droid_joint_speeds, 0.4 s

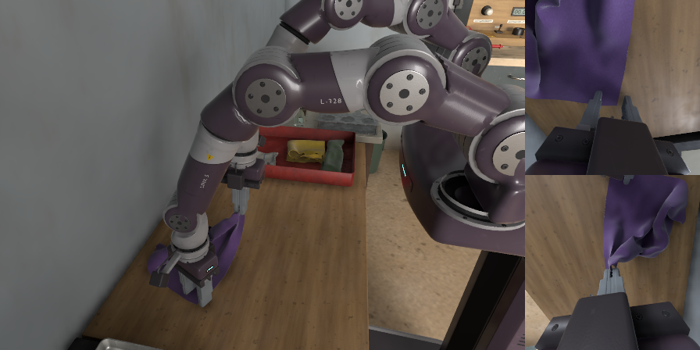R joints -30 52 17 75 0 33 -60, 480 56 897, 5 3 -100, 100 1 5, 3. L joints 6 65 18 71 2 24 -123, 523 232 798, 3 -1 -100, -91 42 -3, 38. Torso joints 776. Base. Camera 251 685 1419, 23 -81 -55, -97 -26 -2

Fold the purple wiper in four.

[0.00, 0.00, 0.00, 0.00, 0.00, 0.00, 0.00, 1.00, 0.00, 0.04, -0.01, -0.03, 0.00, 0.00, 0.00, 0.59, 0.000, 0.000, 0.000, 0.000]
